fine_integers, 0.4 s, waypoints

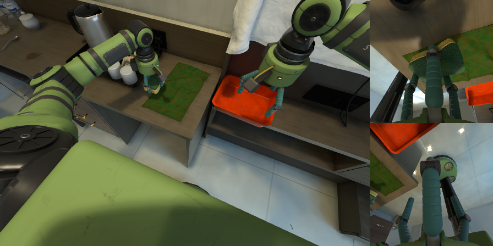R 450 -60 233, 0 0 -100, 0 -100 0, 102. L 497 350 69, 0 0 -100, 100 3 0, 60. Camera 110 26 586, 45 19 -87, 40 -92 0
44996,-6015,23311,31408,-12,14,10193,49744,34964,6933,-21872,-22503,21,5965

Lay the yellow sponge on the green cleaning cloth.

44989,-6021,23305,31417,-7,4,10200,55150,26847,5341,-21893,-22505,-16,5858
